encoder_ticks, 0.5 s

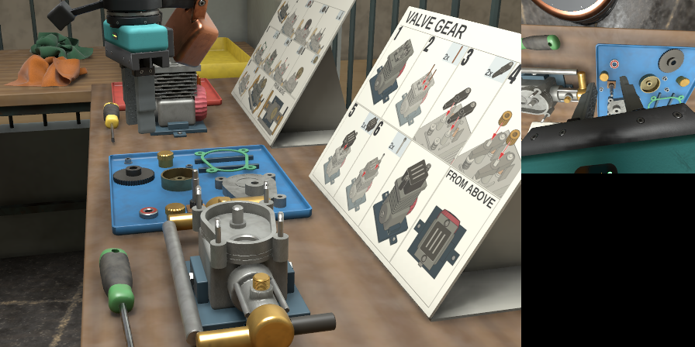R joints -34 -17 115 -1 82 17, 406 229 146, 0 -1 -100, -29 96 -1, 38. Camera 395 -604 373, 18 92 -35, 98 -20 0
1662,1849,3360,2041,2984,2246,38

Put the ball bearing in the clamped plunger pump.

1644,1853,3376,2046,2964,2257,38
